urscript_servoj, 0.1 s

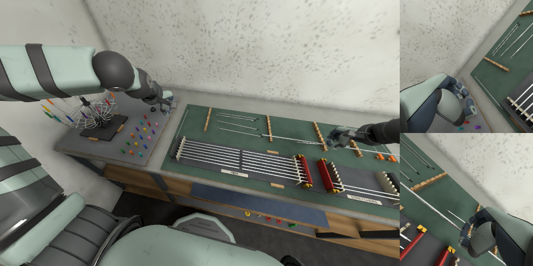R joints 134 68 53 91 66 -6 -58, 509 -418 116, -13 12 -98, 98 -12 -15, 0, tips 15 33 90, 16 44 92, 5 36 59, -9 34 52. L joints 157 40 43 122 56 -6 -15, 474 209 204, 0 0 -100, -100 0 0, 2, tips 14 -29 91, 15 -51 92, 5 -37 62, -8 -34 55. Torso joints 591. Base. Head 12 52. Camera 127 14 557, 60 13 -79, 21 -98 0
servoj([2.3313, 1.1864, 0.9281, 1.5920, 1.1523, -0.1068, -1.0112]) # right
rq_move(255) # right
set_thumb([0.015, 0.033, 0.090]) # right
set_index([0.016, 0.044, 0.092]) # right
set_middle([0.005, 0.036, 0.059]) # right
set_ring([-0.009, 0.034, 0.052]) # right
servoj([2.7483, 0.6920, 0.7458, 2.1331, 0.9738, -0.1092, -0.2644]) # left
rq_move(247) # left
set_thumb([0.014, -0.029, 0.091]) # left
set_index([0.015, -0.051, 0.092]) # left
set_middle([0.005, -0.037, 0.062]) # left
set_ring([-0.008, -0.034, 0.055]) # left
set_torso([0.591])
set_base([0.000, 0.000, 0.0000])
set_head([0.2101, 0.9052])

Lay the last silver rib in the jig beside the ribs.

servoj([2.3270, 1.1462, 0.9477, 1.7306, 1.1582, -0.0708, -0.8407]) # right
set_thumb([0.015, 0.034, 0.089]) # right
set_index([0.017, 0.042, 0.091]) # right
set_ring([-0.009, 0.034, 0.053]) # right
set_base([0.000, 0.000, 0.0001])
